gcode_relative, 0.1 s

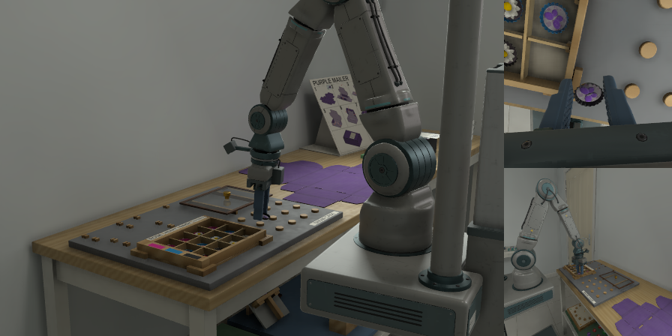R 400 -58 878, 8 1 -100, 21 -98 1, 30. Base. Camera -314 1274 1374, 47 -85 -25, -87 -48 0

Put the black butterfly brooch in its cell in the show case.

G91 G1 X2.2 Y11.0 Z-0.2 A-0.1 B1.1 C5.6 S29.1
